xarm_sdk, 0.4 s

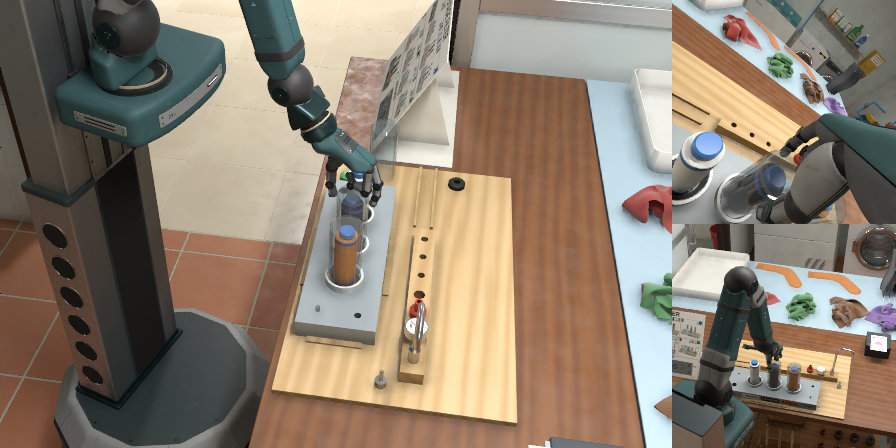R 490 27 175, 0 0 -100, 100 2 0, 39, tips 12 10 125, 19 85 126, 6 44 70. Base. Camera 923 -1009 1096, -31 68 -66, 90 43 3
arm.set_servo_cartesian([489.8, 26.5, 175.1, 179.9, -0.1, 91.3])
arm.set_gripper_position(349)
arm.move_thumb(12.2, 10.3, 124.7)
arm.move_index(18.7, 85.0, 125.8)
arm.move_middle(6.3, 44.4, 69.5)
base.move(0.0, 0.0, 0.0)

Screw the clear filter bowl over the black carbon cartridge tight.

arm.set_servo_cartesian([489.9, 26.6, 175.1, 179.9, -0.1, 91.3])
arm.set_gripper_position(142)
arm.move_thumb(-3.7, 28.8, 124.7)
arm.move_index(34.3, 67.7, 124.9)
arm.move_middle(6.3, 44.4, 69.2)
